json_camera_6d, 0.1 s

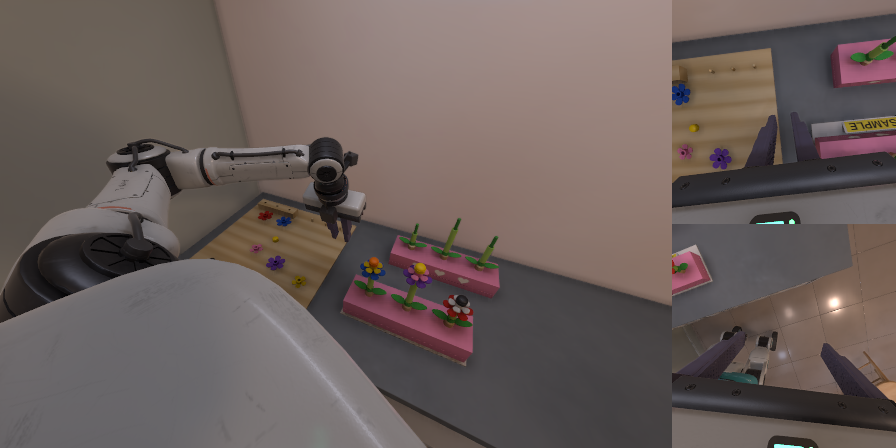R 385 221 66, 0 77 64, 63 50 -60, 128. L 14 29 632, 12 54 83, 92 24 -30, 24. Base. Head 51 40. Camera 551, 0 -77 -64
{"right": {"position": [0.385, 0.221, 0.066], "rotation": [0.779, -0.400, 0.482, 0.627, 0.499, -0.599], "gripper": 0.128}, "left": {"position": [0.014, 0.029, 0.632], "rotation": [0.366, -0.802, 0.472, 0.922, 0.245, -0.299], "gripper": 0.024}, "base": [0.000, 0.000, 0.000], "head": [0.891, 0.693]}

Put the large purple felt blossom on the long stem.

{"right": {"position": [0.384, 0.221, 0.065], "rotation": [0.779, -0.401, 0.482, 0.627, 0.498, -0.599], "gripper": 0.128}, "left": {"position": [-0.037, 0.039, 0.640], "rotation": [0.242, -0.818, 0.521, 0.967, 0.162, -0.195], "gripper": 0.024}, "base": [0.000, 0.000, 0.000], "head": [0.891, 0.693]}
